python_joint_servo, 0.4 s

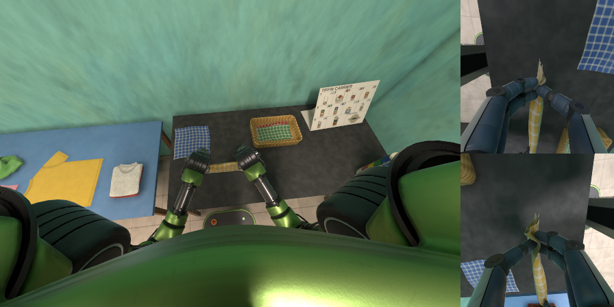R joints -27 -16 122 -18 -71 -152, 397 -97 188, 0 0 -100, -100 1 0, 0, tips 0 -8 143, 12 4 145, -12 4 145. L joints -28 -15 122 -18 -71 -153, 399 93 188, 0 0 -100, 100 -1 0, 0, tips 0 7 142, 12 -7 144, -12 -5 144. Torso joints 778. Base. Camera 92 -4 962, 43 -5 -90, -11 -99 0
right.servo_j([-0.466, -0.272, 2.135, -0.317, -1.237, -2.657])
right.gripper.move(0.000)
right.move_thumb(0.000, -0.008, 0.143)
right.move_index(0.012, 0.004, 0.145)
right.move_middle(-0.012, 0.004, 0.145)
left.servo_j([-0.480, -0.259, 2.125, -0.314, -1.242, -2.664])
left.gripper.move(0.000)
left.move_thumb(0.000, 0.007, 0.142)
left.move_index(0.012, -0.007, 0.144)
left.move_middle(-0.012, -0.005, 0.144)
torso.move(0.778)
base.move(0.000, 0.000, 0.000)

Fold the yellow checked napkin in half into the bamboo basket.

right.servo_j([-0.467, -0.272, 2.136, -0.317, -1.237, -2.656])
right.move_thumb(0.000, -0.002, 0.140)
right.move_index(0.012, -0.003, 0.142)
right.move_middle(-0.012, -0.002, 0.142)
left.servo_j([-0.479, -0.259, 2.126, -0.313, -1.241, -2.665])
left.move_thumb(0.000, 0.002, 0.140)
left.move_index(0.012, -0.003, 0.142)
left.move_middle(-0.012, -0.002, 0.142)
base.move(0.034, -0.119, 0.000)
